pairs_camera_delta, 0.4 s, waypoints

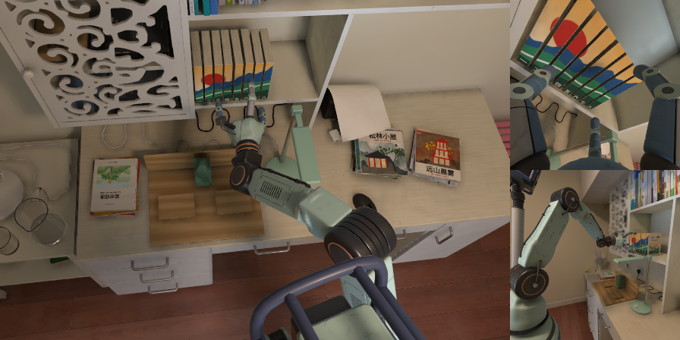R -31 -189 1218, -7 -85 52, 97 -18 -17, 123, tips 0 -70 147, 60 35 147, -60 35 147. Base. Camera 1457, 8 -43 -90

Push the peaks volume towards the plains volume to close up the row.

position x=+80 y=-13 z=-2 rotation rx=+3.7 ry=+17.5 rz=-17.4 grip=+1 thumb thumb_x=+0 thumb_y=+0 thumb_z=+0 index index_x=+0 index_y=+0 index_z=+0 middle middle_x=+0 middle_y=+0 middle_z=+0 | base forward=+0 left=+0 turn_left=+0.0
